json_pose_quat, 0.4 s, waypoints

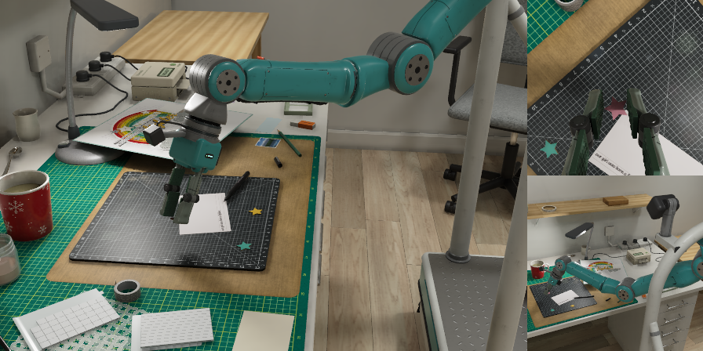R 964 531 808, 27 35 -90, 79 -62 0, 25. Camera 712 1449 1344, 10 -89 -45, -99 -11 0
{"arm": {"position": [0.964, 0.531, 0.808], "rotation": [0.100, -0.875, -0.427, -0.204], "gripper": 0.025}}

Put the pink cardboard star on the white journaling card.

{"arm": {"position": [0.948, 0.464, 0.801], "rotation": [0.090, -0.891, -0.396, -0.203], "gripper": 0.024}}
